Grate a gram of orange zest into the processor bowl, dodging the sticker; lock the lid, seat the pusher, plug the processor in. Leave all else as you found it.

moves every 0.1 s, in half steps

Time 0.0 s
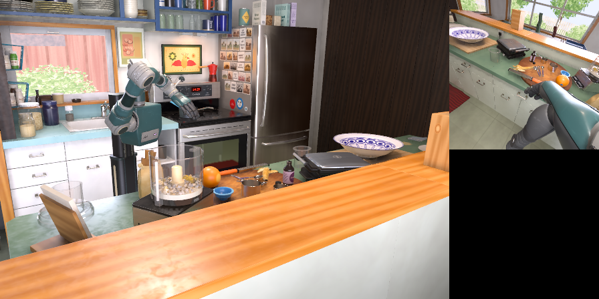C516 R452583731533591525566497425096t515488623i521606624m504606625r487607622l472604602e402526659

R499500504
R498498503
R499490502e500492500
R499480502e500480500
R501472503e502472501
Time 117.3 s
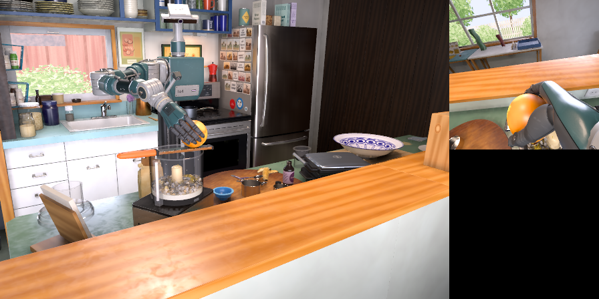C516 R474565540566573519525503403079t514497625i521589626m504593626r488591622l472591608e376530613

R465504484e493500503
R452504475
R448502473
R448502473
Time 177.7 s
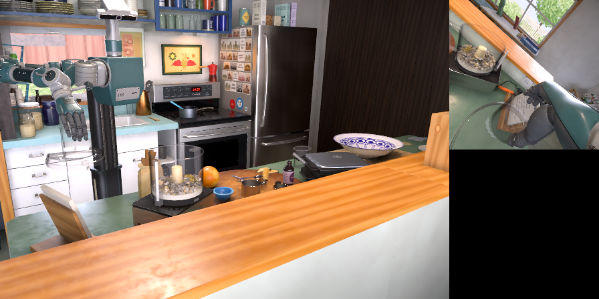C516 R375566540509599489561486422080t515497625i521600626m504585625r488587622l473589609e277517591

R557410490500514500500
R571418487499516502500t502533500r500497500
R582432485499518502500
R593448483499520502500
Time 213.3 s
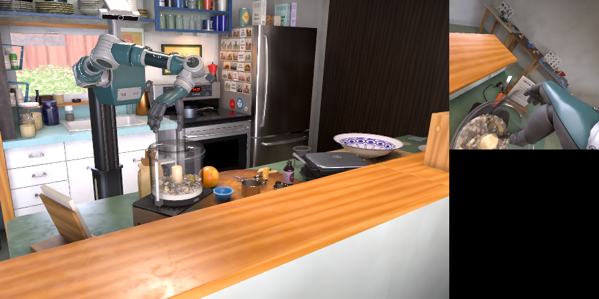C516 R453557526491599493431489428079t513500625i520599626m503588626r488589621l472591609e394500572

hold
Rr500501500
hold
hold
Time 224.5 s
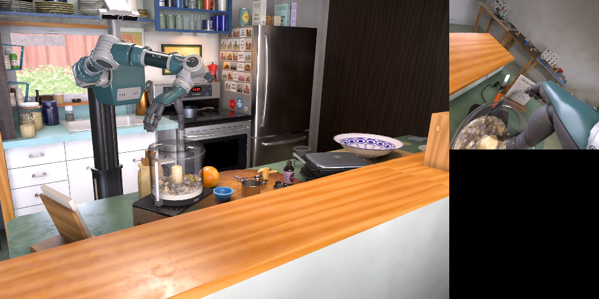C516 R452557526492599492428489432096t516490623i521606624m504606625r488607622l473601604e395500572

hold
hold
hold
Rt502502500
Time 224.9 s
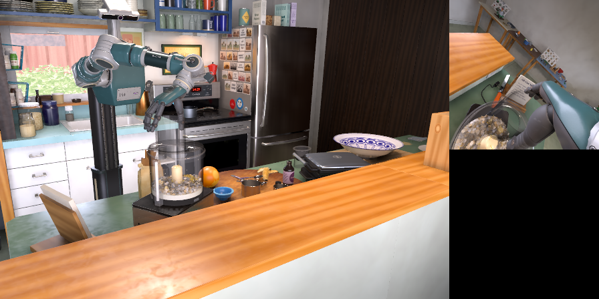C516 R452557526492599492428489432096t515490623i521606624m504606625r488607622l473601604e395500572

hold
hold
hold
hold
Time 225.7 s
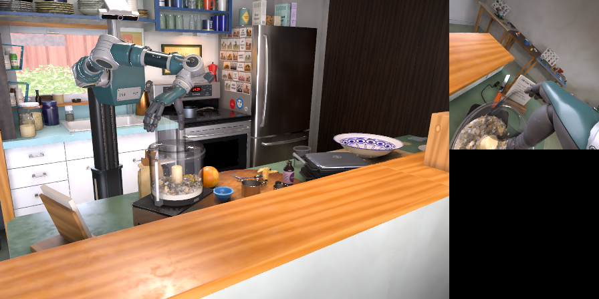C516 R452557526492599492428489432096t515491623i521606624m504606625r488607622l473602604e395500572

hold
hold
hold
Rt502501500
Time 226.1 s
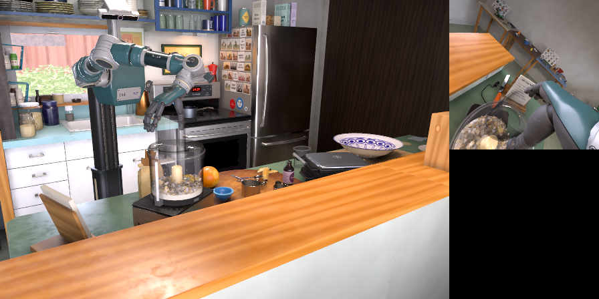C516 R452557526492599492428489432096t515491623i521606624m504606625r488607622l473602604e395500572

hold
hold
hold
hold
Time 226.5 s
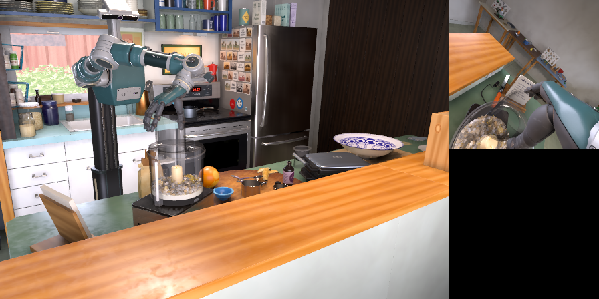C516 R452557525492599492428489432096t516492622i521606624m504606625r488607622l473602604e395500572

hold
hold
hold
hold
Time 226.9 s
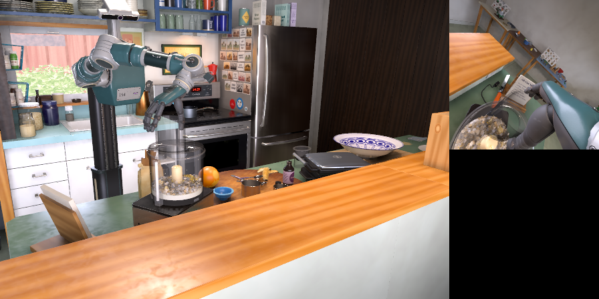C516 R452557525492599492428489432096t516492622i521606624m504606625r488607622l472602603e395500572

hold
hold
hold
hold
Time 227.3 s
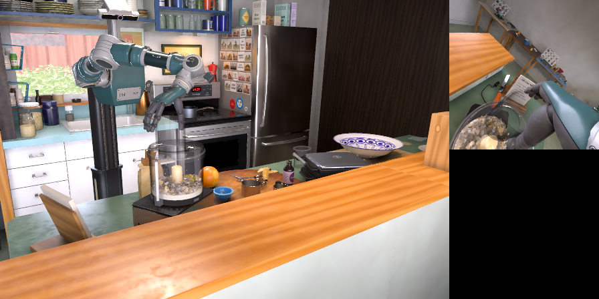C516 R452557525492599492428489432096t516492622i521606624m504606625r488607622l472602603e395500572

hold
hold
hold
hold
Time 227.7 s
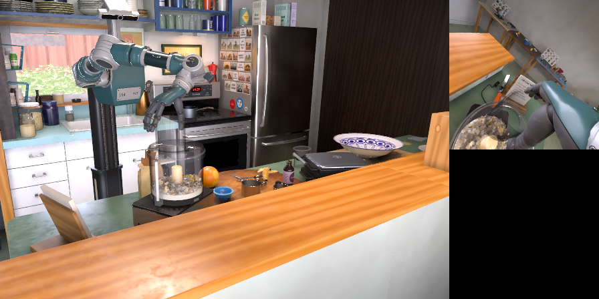C516 R452557525492599492428489432096t516492622i521606624m504606625r488607622l472602603e395500572

hold
hold
hold
hold
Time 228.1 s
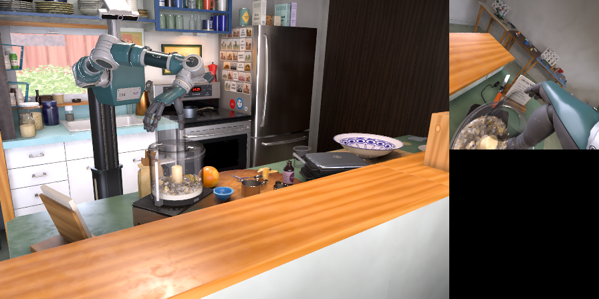C516 R452557525492599492428489432096t516492622i521606624m504606625r488607622l472603603e395500572

hold
hold
hold
hold
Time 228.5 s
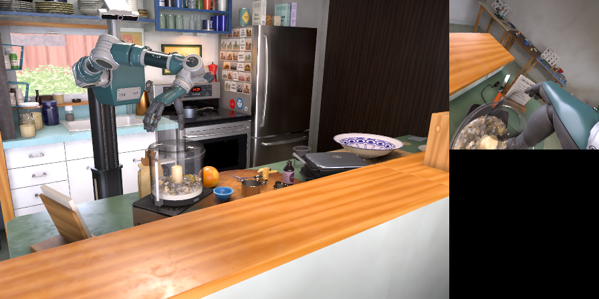C516 R452557525492599492428489432096t516492622i521606624m504606625r488607622l472603603e395500572

hold
hold
hold
hold
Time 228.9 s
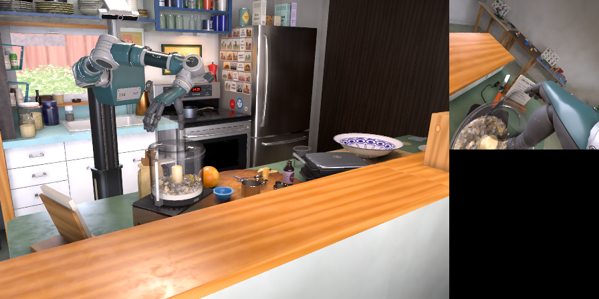C516 R452557525492599492428489432096t516492622i521606624m504606625r488607622l472603603e395500572

hold
hold
hold
hold
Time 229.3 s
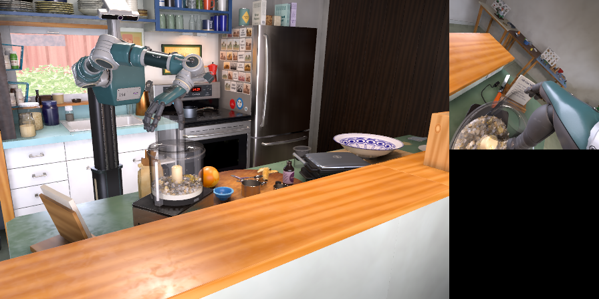C516 R452557525492599492428489432096t516492622i521606624m504606625r488607622l472603603e395500572

hold
R503494499500486500500
R507492497500470500500
R508490498501462498500
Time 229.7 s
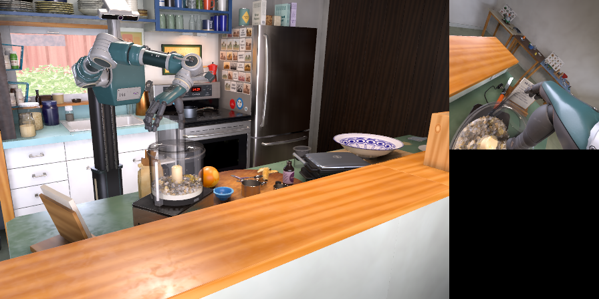C516 R453556525492599491433488426096t516491622i521606624m504606625r488607622l472603603e392499571

R509490501501462498500e473484489
R509490501500462500500t499499501e474482492
R509492501500464500500t498497501e475488491
R506494502501478498500t498497500
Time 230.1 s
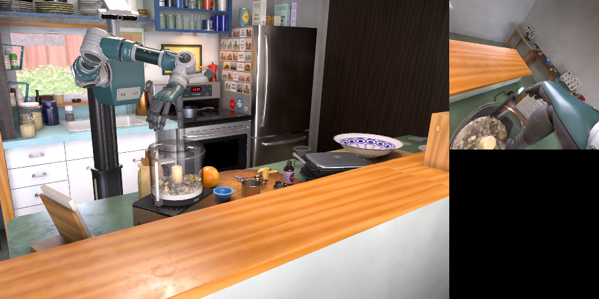C516 R455555523495599490460489409096t516490623i521606624m504606625r488607622l472603603e386495569

Rt499498500
hold
Rt500508501i500497501m500497500r500497500l500497502
Rt500505501i500492501m500492500r500492500l500493504
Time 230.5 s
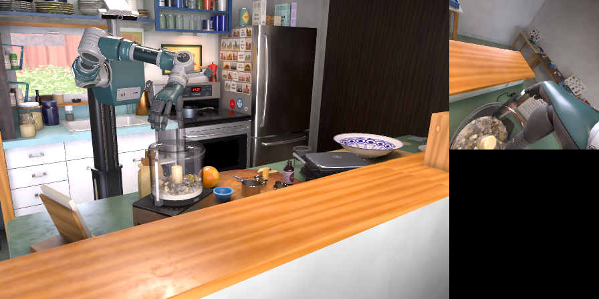C516 R455555523496599490463490408096t515489623i521606624m504606625r488606622l472603603e385495568

Rt500503501i500489501m500488500r500489500l500490505
Ri500487500m500488500r500489500l500490504
Ri500488500m500488500r500489500l500490503
Ri500488500m500488500r500489500l500489501
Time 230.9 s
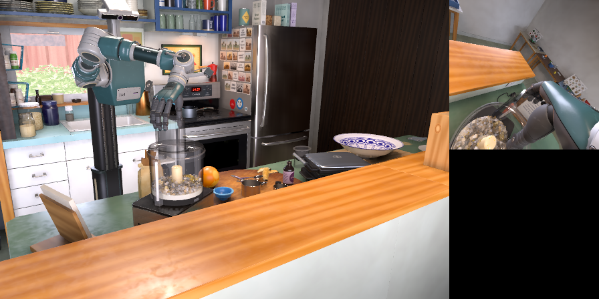C516 R455554523496599490463490408087t515490624i521592625m504593625r488594622l472591608e385495568

Ri500488500m500488500r500489500l500488500
Ri500493500m500496500l500498500
Rt500515503i500497500m500499499l500502500
Rt500529504i499493499m500498499
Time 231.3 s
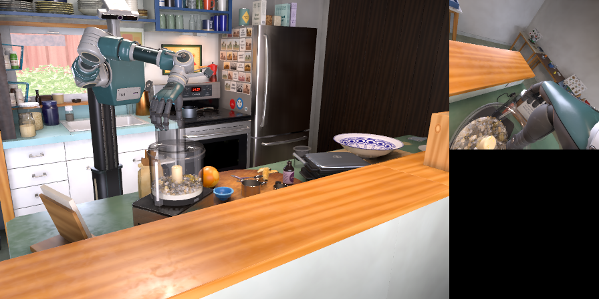C516 R455554523496599490463490408079t515490624i521583626m504585625r488583622l472583609e385495568

Rt500538503i499487499m500494499r500496499
R498500503500500500500t500531502i499484499m500491499
Rt500526501i500482498m501489498
hold
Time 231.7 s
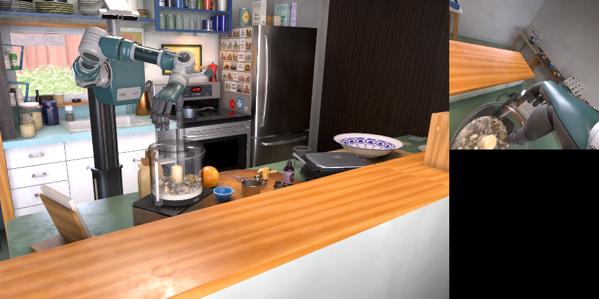C516 R456554524496599490463489408072t516499626i521585625m504587625r487585622l473583609e385494568

hold
Rt499525501r501493500
hold
hold
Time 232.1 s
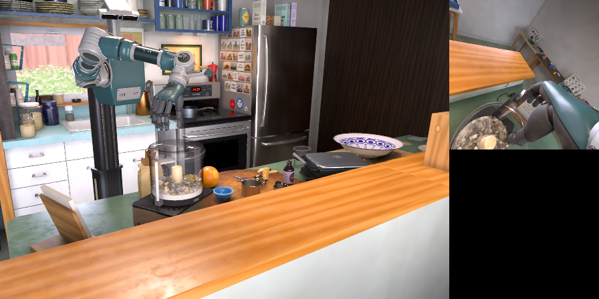C516 R456554524496599490463489408072t516499625i521585625m504587625r488584622l473583609e385495568

R497496501
R497494501
R497490501
R497488501
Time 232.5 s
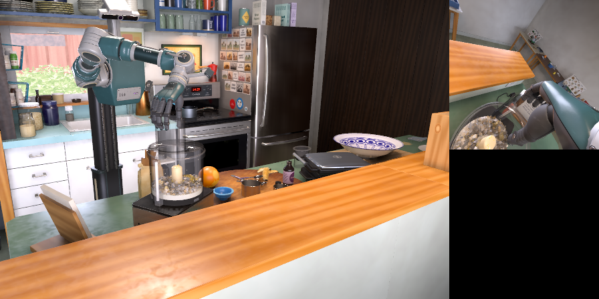C516 R456554524496599490463489408072t516498625i521584625m504587625r488584622l473583609e385494568

hold
hold
hold
hold
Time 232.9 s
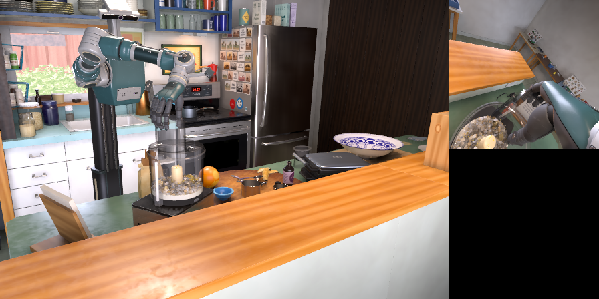C516 R456554524496599490463489408072t516498625i521584625m504586625r488584622l473583609e385494568

Rt498525501m500490499
hold
hold
hold
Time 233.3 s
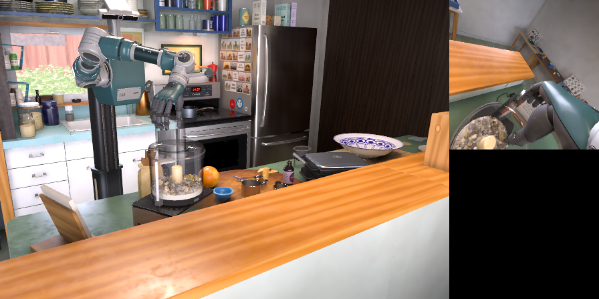C516 R456554524496599490463489408072t516498625i521584625m504586625r488584622l473583609e385494568

hold
hold
hold
hold
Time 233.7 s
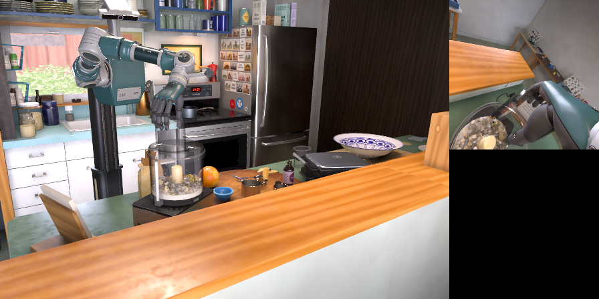C516 R456554524495599490463489408072t516498625i521584625m504586625r488584622l473583609e385494568

Rt497525502
hold
hold
R494496501501508498500
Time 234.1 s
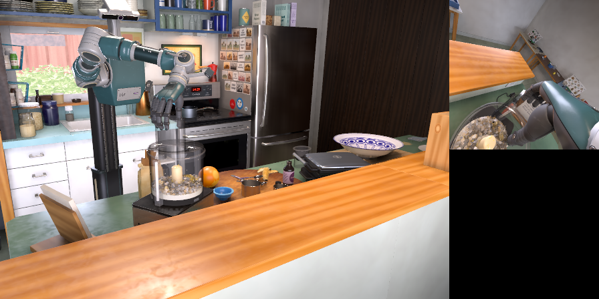C516 R456554524496599490463489408073t516497625i521584625m504586625r488584622l473583609e385494568

R493500503501516498500
R491502503501518498500
R488502504501520498500
R485502504502522501500t504525502i498484499r500493499
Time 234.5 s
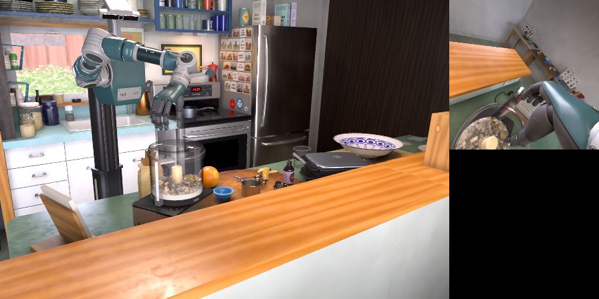C516 R456554524496599489455489411073t510498625i523584625m505587626r489586622l473583609e387495569

R484500506503524502500
R483500508503522502500t510525502r499493499
R481500507503522499500t512524502i495484498
Rt514524502
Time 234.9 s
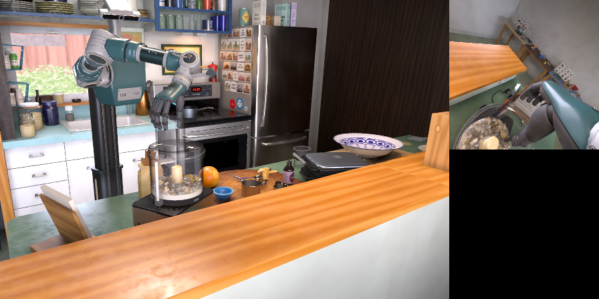C516 R455554524495599489445489417072t508499625i526584626m506588626r489587621l473584609e389496570

R484500506503514502500t515524502r499492500
Rt516524502i494484498
Rt517524502
Rt518525502i493483498
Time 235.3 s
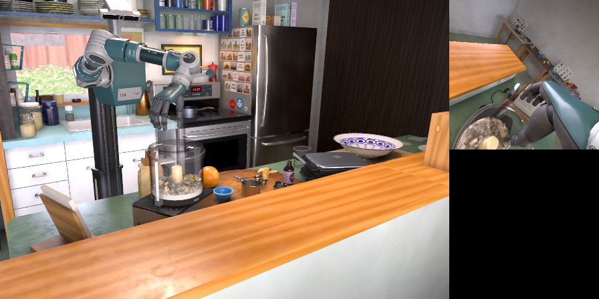C516 R455554524495599489445488417072t510499625i526584626m506588626r488586622l473583609e389496570

hold
Rt519525502
hold
hold
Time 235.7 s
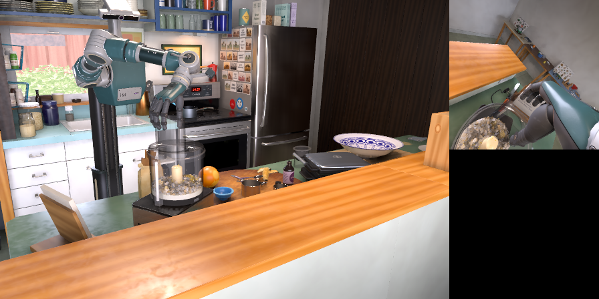C516 R455554524495599489446488417073t512498625i526584626m506588626r488586622l473583609e389496570

hold
hold
Rt518526501i492482497m497489498
hold
